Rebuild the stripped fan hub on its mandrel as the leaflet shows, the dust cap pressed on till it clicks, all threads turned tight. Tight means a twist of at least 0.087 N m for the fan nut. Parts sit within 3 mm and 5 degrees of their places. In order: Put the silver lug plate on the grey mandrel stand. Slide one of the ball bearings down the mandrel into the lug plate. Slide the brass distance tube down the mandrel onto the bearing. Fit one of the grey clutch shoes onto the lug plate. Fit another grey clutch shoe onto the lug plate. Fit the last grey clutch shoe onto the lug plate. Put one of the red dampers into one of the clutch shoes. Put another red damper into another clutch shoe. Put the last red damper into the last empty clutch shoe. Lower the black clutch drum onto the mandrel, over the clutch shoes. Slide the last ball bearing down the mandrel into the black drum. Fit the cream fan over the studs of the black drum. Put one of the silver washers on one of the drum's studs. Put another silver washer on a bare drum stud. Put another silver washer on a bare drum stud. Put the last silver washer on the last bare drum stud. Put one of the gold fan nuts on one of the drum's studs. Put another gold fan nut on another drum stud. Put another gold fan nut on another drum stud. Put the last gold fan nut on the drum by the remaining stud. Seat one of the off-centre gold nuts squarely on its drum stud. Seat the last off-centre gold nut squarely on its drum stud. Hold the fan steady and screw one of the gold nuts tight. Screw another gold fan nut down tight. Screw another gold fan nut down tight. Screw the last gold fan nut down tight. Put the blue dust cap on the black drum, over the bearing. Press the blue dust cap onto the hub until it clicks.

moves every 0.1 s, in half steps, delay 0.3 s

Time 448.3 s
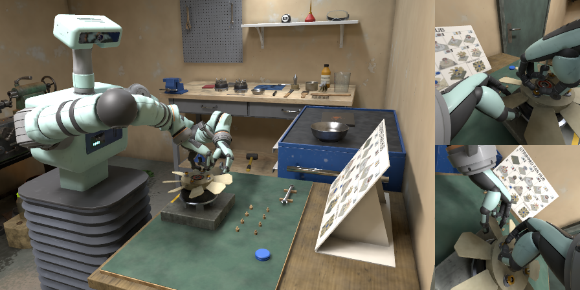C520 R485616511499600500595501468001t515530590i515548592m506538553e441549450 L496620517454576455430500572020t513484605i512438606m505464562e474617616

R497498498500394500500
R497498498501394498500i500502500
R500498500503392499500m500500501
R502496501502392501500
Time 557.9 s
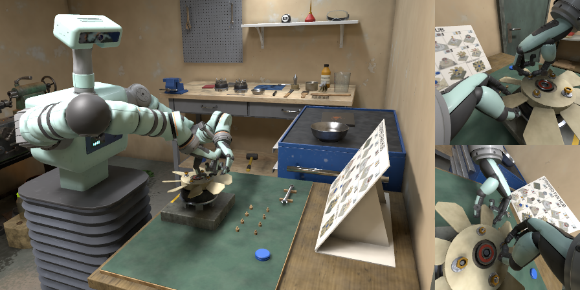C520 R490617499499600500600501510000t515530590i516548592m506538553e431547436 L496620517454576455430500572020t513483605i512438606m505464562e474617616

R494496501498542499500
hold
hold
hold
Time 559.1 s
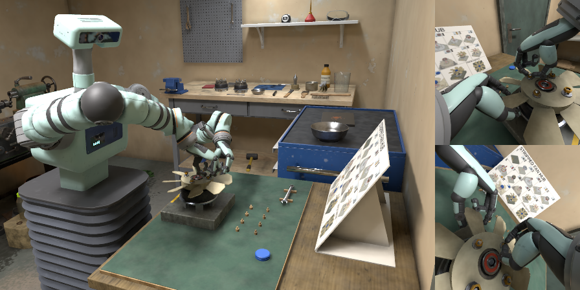C520 R490616500499600500599501485001t515530590i516550593m506538553e434545441 L496620517454576455430500572020t513483605i512438606m505464562e474617616

R500498500501404498500i500501499m500500501
R503498499501406498500m500499505
R502498501502402501500
R499498502502398501500i499500500m500500505
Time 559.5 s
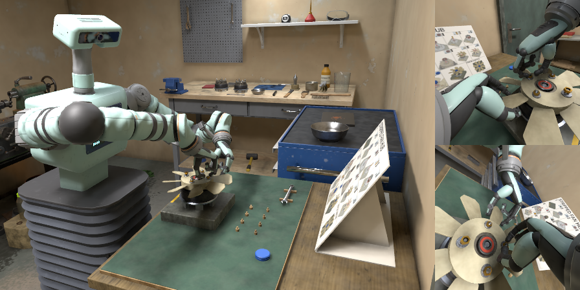C520 R490617499499600499581502558005t515527590i515552593m506538553e427552430 L496620517454576455430500572020t513483605i512438606m505464562e474617616

R496496502504424500500m500500505
R496498502502466501500m500500505
R496498502
R497496501500500500500
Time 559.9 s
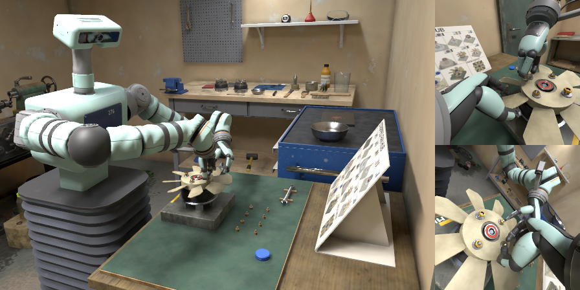C520 R490617499500600499520501598005t515527590i515553592m506537557e431565432 L496620517454576455430500572020t513484605i512438606m505464562e474617616

hold
hold
hold
Rt500503500i500496500
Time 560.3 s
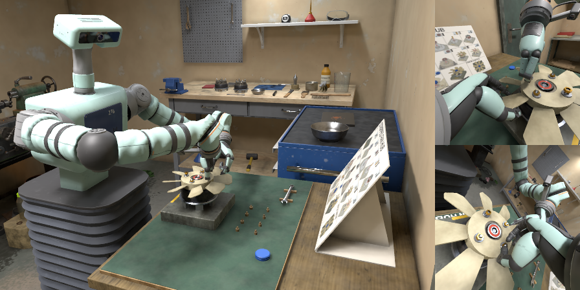C520 R490616500500600500505500600005t515527590i515553592m506537562e433568434 L496620517454576455430500572020t513484605i512438606m505464562e474617616

Rt500504500i501495500
Rt500504500i501495500
Rt500503500i501494500
Rt500500501i500499499
Rt500500499i500497498
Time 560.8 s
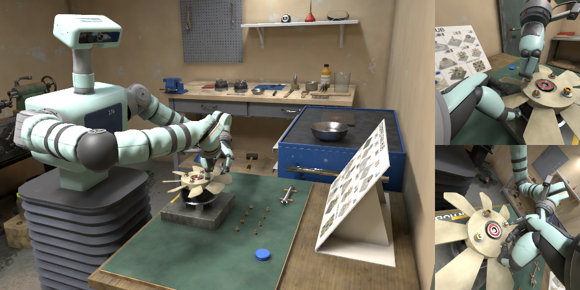C520 R490617500500600500505500600002t515529590i515550592m506537562e433568434 L496620517454576455430500572020t513484605i512438606m505464562e474617616

Rt501503497i501496496m500500498
Rt501505496i501494496m500500497
R497498498500502500500t501505497i501494497
R497498498500506500500t500506497i501493497m500500497
R497498498500518500500m500500497
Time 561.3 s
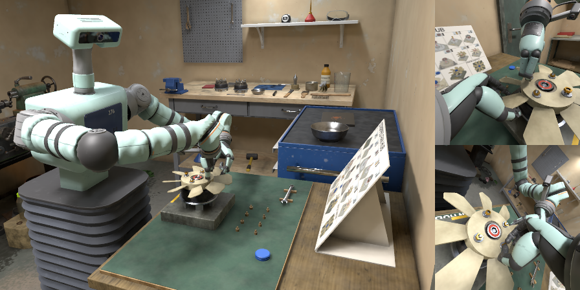C520 R490617500500600500505500600000t515529590i515548592m506537561e433568434 L496620517454576455430500572020t513484605i512438606m505464562e474617616

R497498498500548500500
R497498498498576499500m500500497
R497498498498586499500
R497498498501588498500
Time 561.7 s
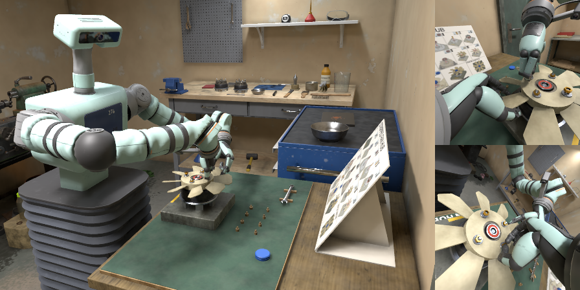C520 R490617500500600500517500599000t515529590i515548592m506537558e432567433 L496620517454576455430500572020t513483605i512438606m505464562e474617616

R494498499503588499500m500500498e494428513
R494498499503588499500
R494498499501586498500
R494496499501578498500m500501498
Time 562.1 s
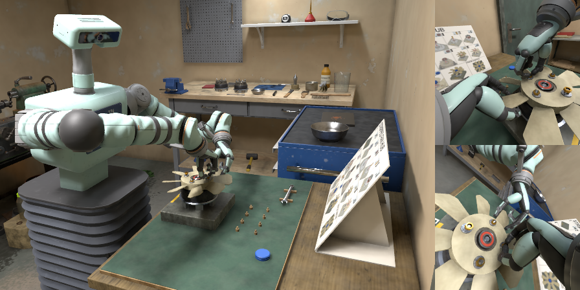C520 R490617499500600499573501568000t514529590i515548592m506537555e427555430 L496620517454576455430500572020t513483605i512438606m505464562e474617616

R496496500501548498500
hold
R496496500498502499500
hold
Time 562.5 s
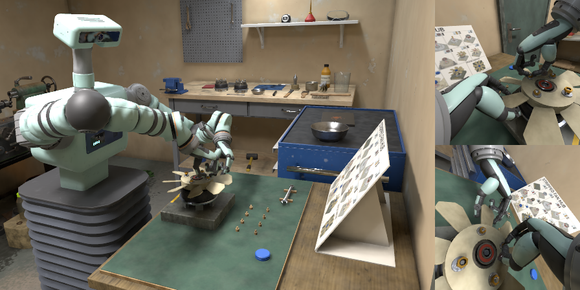C520 R490617499500600500599500515000t514530590i515548592m506538553e430546435 L496620517454576455430500572020t513483605i512438606m505464562e474617616

hold
R496496500500484500500t501504498i501495497
R497496498500466500500t500501499i500498499
R497496498500440500500t500499500i500501500
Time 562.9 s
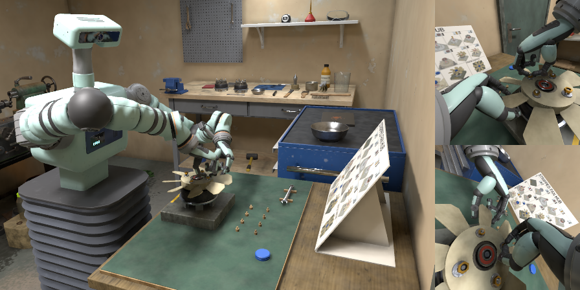C520 R490617499500600500599500512001t514530590i515548592m506538552e431545436 L496620517454576455430500572020t513483605i512438606m505464562e474617616

R497498498499418502500t500498500i500502500
R498498499500408500500t500497500i500502500e491546476
R500498500501406498500t500497500i500502500e501576479
R500498500503404499500t500499500
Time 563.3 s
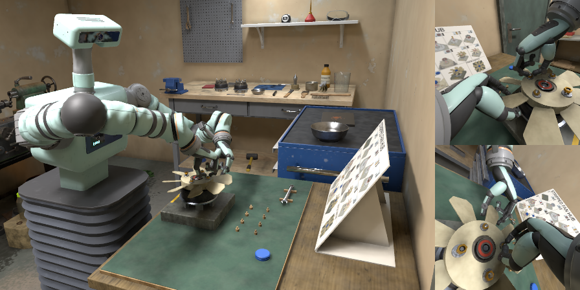C520 R490616499499600499589501545001t515530590i515549592m506538552e428547433 L496620517454576455430500572020t513483605i512438606m505464562e474617616

R499498502502400501500
R498498503502424501500
R497498505503466499500i500501500m500499502
R496496502m500499505
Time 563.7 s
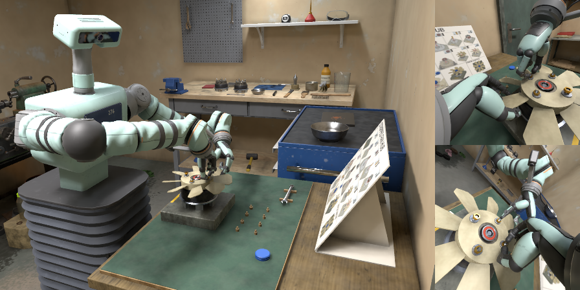C520 R490617499500600499537501593005t515527590i515552592m506538552e428560429 L496620517454576455430500572020t513483605i512438606m505464562e474617616

R496496500
R497498498500500500500t500500501i500499500m499500508
Rt500504501i500494500
R497500501
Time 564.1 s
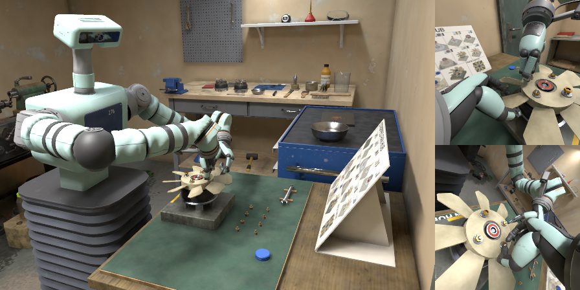C520 R490617500500600500513500599005t515527590i515552592m506537555e432566432 L496620517454576455430500572020t513483605i512438606m505464562e474617616

R496502502500504500500t500504500i501494499m500500502
R496500500500510500500t500503500i500500499
R497500498500514500500t500503498i501495497
R498500499500520500500t501509494i502489493m500500498
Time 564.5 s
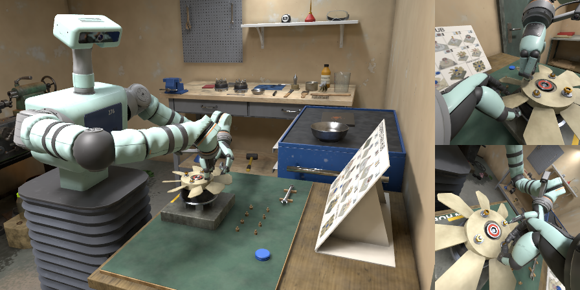C520 R490617500500600500513500599000t515530591i515549593m505537562e432567432 L496620517454576455430500572020t513483605i512438606m505464562e474617616

R497500501500530500500t503514490i504483489m500500497
R497500498500542500500t503516490i504483489
R497500498500550500500m500500497
R497498498500552500500
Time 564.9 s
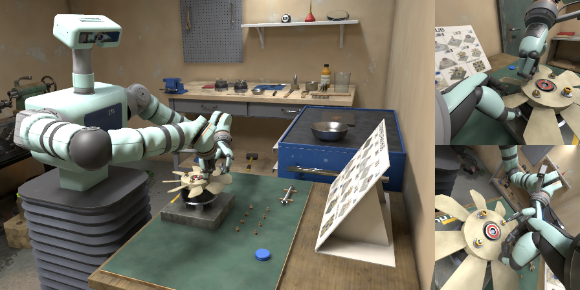C520 R490617500500600500527500596000t514530590i515548592m505537561e430565431 L496620517454576455430500572020t513483605i512438606m505464562e474617616

R497498498500552500500m500500497
R497500498500552500500e498454508
R497498498500552500500
R495500497500552500500m500500498
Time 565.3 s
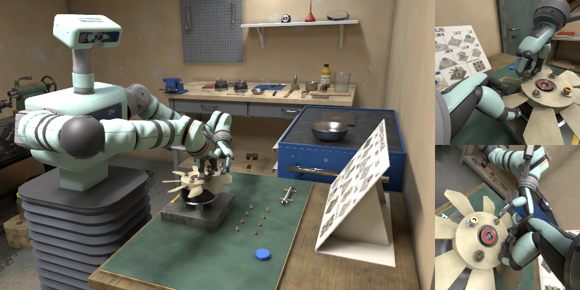C520 R490617499500600500560500580000t515530590i515548592m505537558e428558429 L496620517454576455430500572020t513483605i512438606m505464562e474617616

R494500499500552500500
R496498500501552498500
R495498497501552498500m500500498
R495498497500552500500
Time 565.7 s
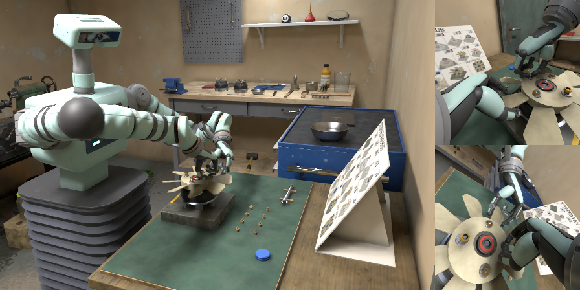C520 R490617499499600500586501550000t514530590i515548592m505537556e427549431 L496620517454576455430500572020t513483605i512438606m505464562e474617616

R496498500500552500500
R496498500498552499500t504516489m500501499 Li501502499m500500501
R494498499498550499500
R494498499500530500500
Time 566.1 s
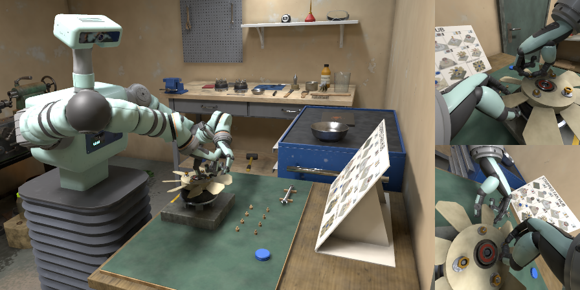C520 R490617499500600500599500513000t514530590i515548592m505537554e430546435 L496620517454576455430500572020t513483605i512437606m505464562e474617616

Li500504499
hold
R497496498 Li500505499
hold
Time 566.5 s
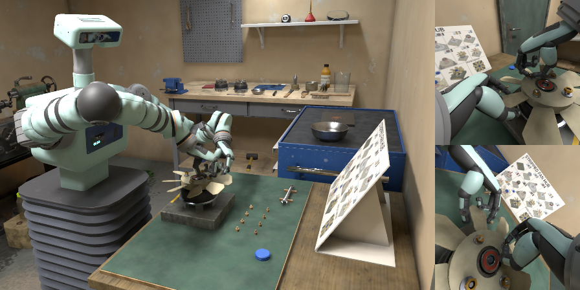C520 R490617499500600500599500485000t513530590i515548592m505538553e434543441 L496620517454576455430500572021t513483605i513436606m505464563e474617616

Li500505499
hold
Li500506499
Rt504515491i503486491
R495494497t501506497i501494497
R495492497t500499500i500501500 Li501507500
R495492497500488500500
R495494497500472500500t500497500i500502500 L496496500
R497498498500450500500t500496500i500503500 Li501506499
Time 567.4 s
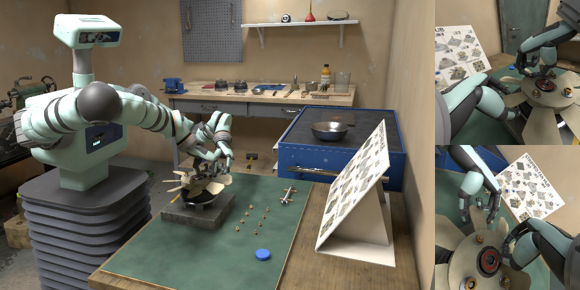C520 R490617499500600500599500485000t514530590i515548592m505538553e434543442 L496620517454576455430500572020t513483605i512437605m505464563e474617616

R498498499500432500500t500497500
R498498499500426500500
R498498499501424498500m500499503 Li500505499
R499496502503422499500m500499504
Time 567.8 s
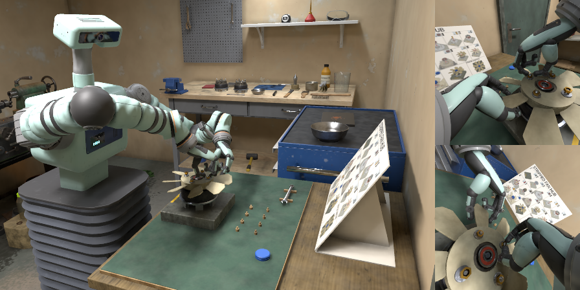C520 R490617499500600500600500507004t514528590i515551592m505538553e431546436 L496620517454576455430500572020t513483605i513439606m505464563e474617616

R499498502502424501500i499500499
R499498502501448498500 Lt500498499
hold
R497496501t501500500m500500502 Lt500497499i501504499
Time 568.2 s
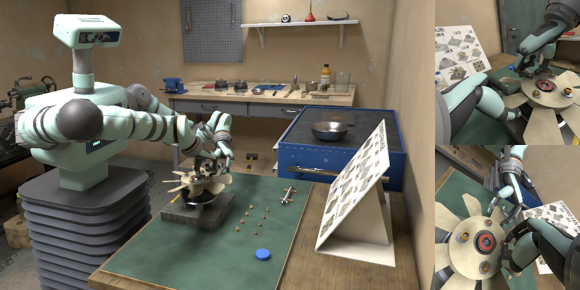C520 R490617499500600500580500561006t513526590i515552592m505537555e427550430 L496620517454576455430500572020t513484605i513439605m505464563e474617616

R497496501502500501500m500500504
Rm500500504
Rm500500502
Rt500501500i500499500m500500503 Li500504499
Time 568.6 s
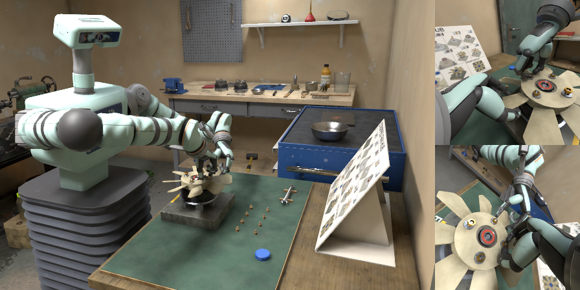C520 R490617499500600500564500577006t514526590i515552591m505537557e427554429 L496620517454576455430500572019t513483604i513440605m505464563e474617616

Rt500504500i500495500m500500502 Lt500498500
R498500503498500499500
Rt500504500i500497500
Ri500501500 Lt500498501
R497498498500504500500t500499500i500498499
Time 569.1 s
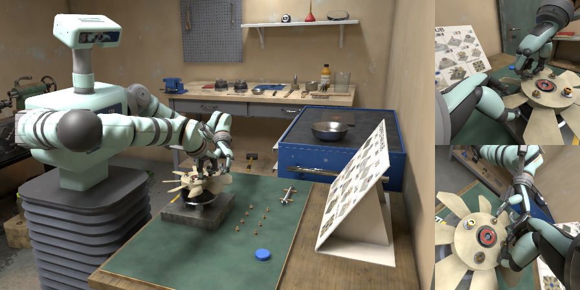C520 R490617499500600501564499577004t514527590i515551592m505536562e427554429 L496620517454576455430500572019t513483604i513439605m505464563e474617616

R496500500500510500500t501501499i501495498m500500499 Li501504500
R497500501500516500500m500500498 Lt500498500
R497498501500522500500t501503499i501494498
R497498498500524500500t501504498m500500498
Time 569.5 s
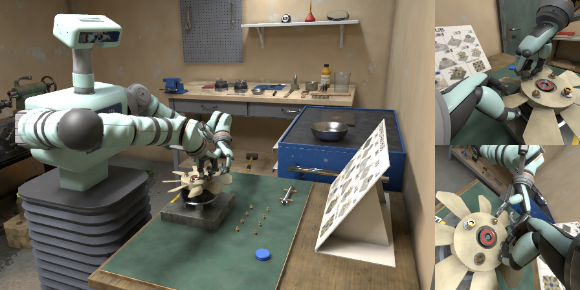C520 R490617499500600500565500576001t514530590i515550592m505536562e427554429 L496620517454576455430500572019t513483605i513439605m505464563e474617616

R497498498500522500500t501505498i501494497m500500498
R496498500500522500500t501506497i501493496m500500498e504484509
R496498500500524500500i501492496m500500498
R496498500501524498500t501507497 Li500504499
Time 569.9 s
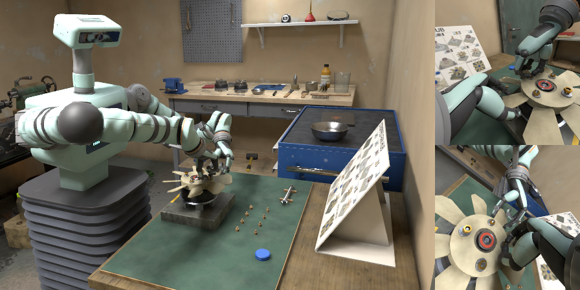C520 R490617499500600500575500566001t515529590i515549592m505536560e427551430 L496620517454576455430500572020t513483605i513438605m505464563e474617616

R496498500500522500500i502491495 Lt500498499
R497498498500522500500t502508496m500500499
R497498498500524500500
R496498500500524500500t503509495i502489494
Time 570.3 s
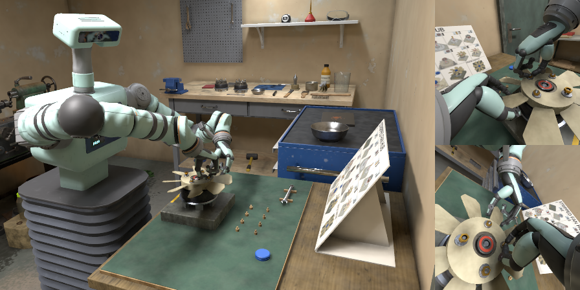C520 R490617499500600501586500551001t514529590i515549592m505536558e427548432 L496620517454576455430500572020t513483605i513438605m505464563e474617616

R496498500498524499500
R496498500498522499500t503510495m500501499 Li500504500
R494498501500522500500t502511494i499488493 Li500504500
R493498503500522500500
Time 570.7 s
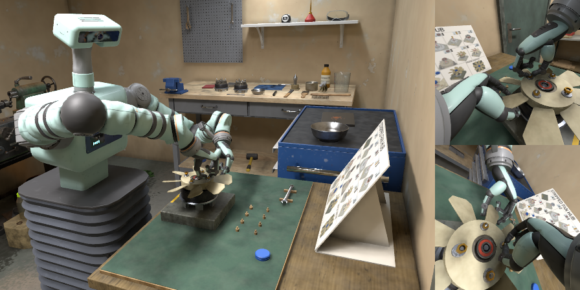C520 R490617499500600501594500535000t514530590i517549592m505536557e428547433 L496620517454576455430500572019t513482604i513439605m505464563e474617616

R494498501500522500500t503512494i499487492m500500499
R496500500500514500500t504513493
hold
Rt504514492i502486491m500500499
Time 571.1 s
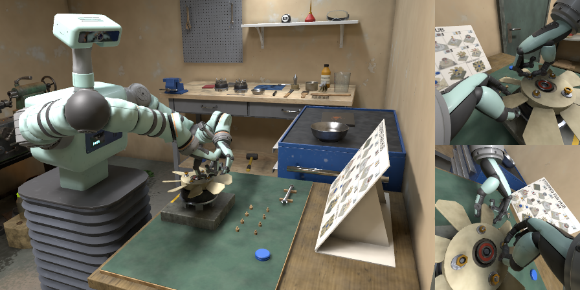C520 R490617499500600500598500518000t513530590i516548592m505537556e430546435 L496620517454576455430500572019t513482604i512439606m505464563e474617616

R494500501500500500500
Rt504515491i502485490m500500498 Lt500499500
hold
Rt504514492i502486491
R494498501t502506497i501494497m500500501 Lt500498501
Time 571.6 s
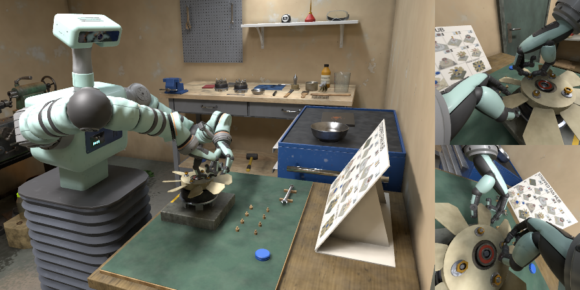C520 R490617499501600500599499511000t514530590i516548592m505537555e430545436 L496620517454576455430500572019t513483604i512439606m505464563e474617616

R496494500t500499500i501500500
R496494500500488500500i500501500 Li501504499
R496496502500470500500t500498500i500502500
R497498501499446502500t500497500i500503500
R497498498499424502500t500498500i500502500 Lt500498499
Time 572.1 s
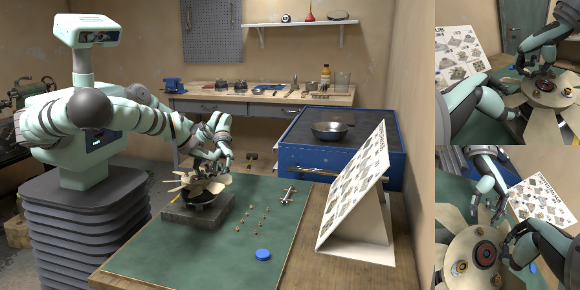C520 R490617499500600500599500511000t514530590i517548592m505537554e430545436 L496620517454576455430500572020t513483605i512439606m505464563e474617616

R498496499500414500500e489532477
R500496500501412498500i500501500e497566477
R500498500503410499500
R500498500502406501500i499501499m500499503
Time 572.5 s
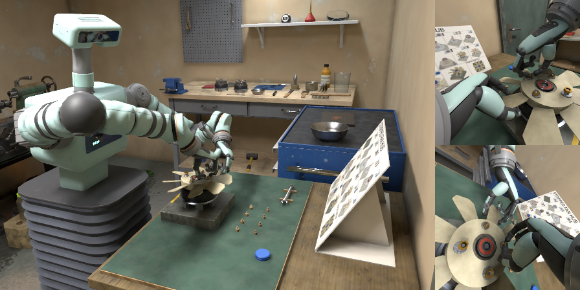C520 R490617499499600499588501548004t514527590i517551592m505537555e427547432 L496620517454576455430500572020t513483605i513439605m505464563e474617616

R498498503502422501500i499500500m500500505 Lt500498500
R497496505503460499500i499500500m500500505
Rt501500500m500500504
hold
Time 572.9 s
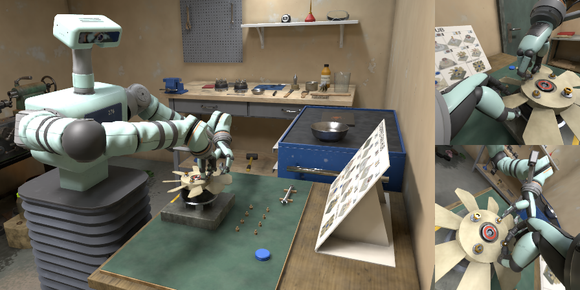C520 R490617499500600499537501593005t514527590i516552592m505537555e429562430 L496620517454576455430500572019t513483604i513439605m505464563e474617616

R496498500500500500500m500500502 Lt500497500
Li500503500
Rt500504501i500495500m500500501
R497500501 Lt500497499
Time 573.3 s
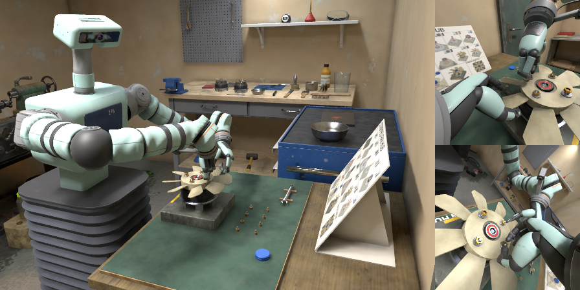C520 R490617499500600501520499598005t514527590i515552592m505537561e431565431 L496620517454576455430500572019t513483605i513439605m505464563e474617616

R497500501500502500500t500504500i500495500
R496500500500508500500t500503500i500501500
R497500498500514500500t500501498i500497498
R498500499500520500500t502508495i502491495m500500498 Li500504499
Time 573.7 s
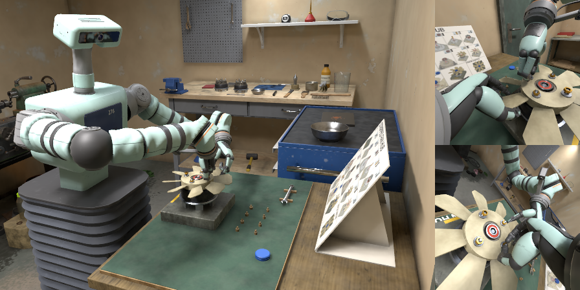C520 R490617500500600501520499598001t515530591i515549592m505537562e431566431 L496620517454576455430500572019t513482604i513438606m505464563e474617616

R498500499500528500500t502513491i503485491m500500497
R498500499498540499500t502516490i503484490 Lt500499500
R497500498498550499500i503484490m500500497e489456495
R497498498500552500500t503516490
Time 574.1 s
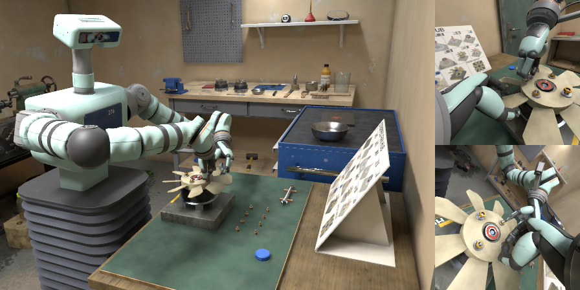C520 R490617500500600501532499595000t515530590i516549591m505537561e430564430 L496620517454576455430500572018t513482604i513439605m505464563e474617616

R497498498502552501500m500500497
R498500496500554500500
R498500496500554500500 Lt500500501
R498500496500552500500t506516490m500500498
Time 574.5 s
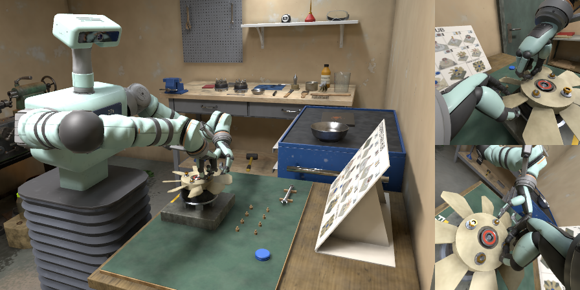C520 R490617500500600500564500577000t512530590i516549591m505537558e427555429 L496620517454576455430500572019t513482604i512438605m505464563e474617616

R498500496500552500500 Li501506499
R498500496500554500500
R499498494501554498500m500501498
R497498493499554497500
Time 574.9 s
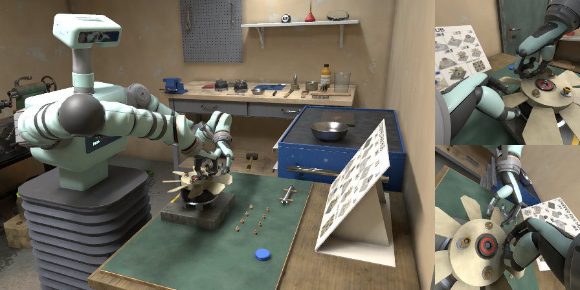C520 R490617500500600500589500546000t511530590i516549592m506537555e428548432 L496620517454576455430500572020t513482605i512437605m505464563e474617616

R497498493498554499500 Li501507499
R497498493500554500500 Lt500500499
R495498492500554500500e522476544 Li500508499
R496498491498554499500
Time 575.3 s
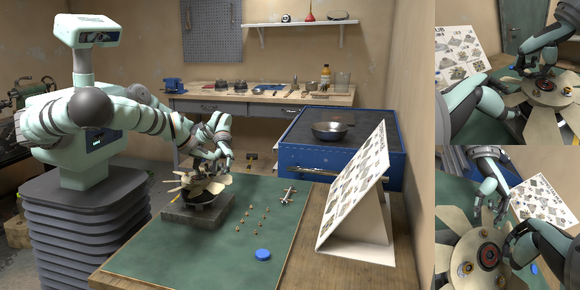C520 R490617500500600500600500507000t514531590i516548591m506538553e431545437 L496620517454576455430500572020t513482605i513437605m505464563e474617616

R495498490498544499500 Lt500501500i500509499
R495498490500524500500t501513493i502488493
Li501511499
Rt499496502i500499502m500499510
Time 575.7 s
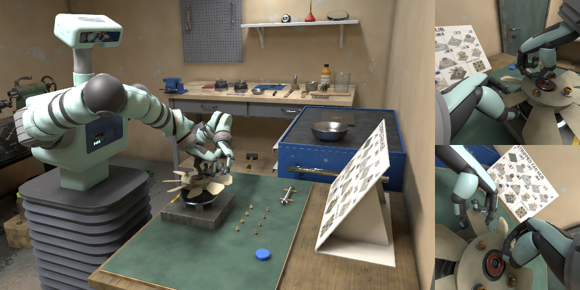C520 R490617500501600500595500468000t516535588i517543589m506538553e436540446 L496620517454576455430500572020t513482604i513436606m505464563e474617616

Rt500503499i500498500m500499508 Li501511498
R495498490500494500500t500503499m500500505 Li501511498
R494494487500478500500t500501500i500503501m500500502 Li501511498
R494492487498464499500t500495501i499508502m500500502 Li501511498
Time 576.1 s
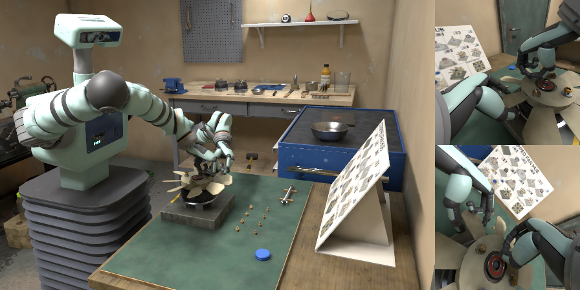C520 R490617500501600500593500462000t515533589i517542590m506536558e437539449 L496620517454576455430500572020t513483604i513437606m505464563e474617616

R496494488498454499500t499493501i498510502 Li501512497
R496498491500446500500i498509501
R499498490500444500500i498510502
R502498489500456500500t500499500i498509502
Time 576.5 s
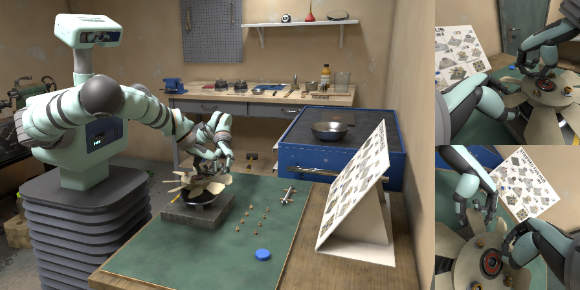C520 R490616500500600500598500481000t516531590i517545590m506536562e435540444 L496620517454576455430500572020t513483604i513439606m505464563e474617616

R500498493501478498500
Ri500499500 Lt500497500i501507499
R496496502 Lt500496500
Ri500497500 Lt500495500i500506499
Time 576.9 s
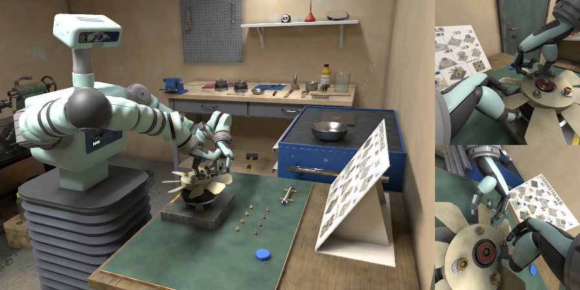C520 R490617498500600500599500516006t514527590i514555592m506537562e430545436 L496620517454576455430500572021t513486605i513442605m505464563e474617616

Ri500498500 Lt500494500i500505499
Rt500501500i500498500 Li501505499
R499500502t500503500i501495500
R500502504i501495500 Lt500494499
Rt500503500i501495500 Li501505499
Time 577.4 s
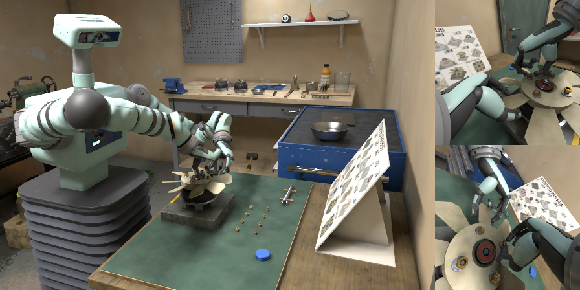C520 R490617499501600500599499517005t515527590i515553592m506537562e430546435 L496620517454576455430500572021t513485605i512441605m505464563e474617616

Rt500503500i500499500 Lt501494499
R497500501500504500500t500501499i500497498 Li500504499
R497500501500510500500t500502498i500496497m500500499 Lt500494500i500504500
R497500501500516500500t501503498i501495498m500500498
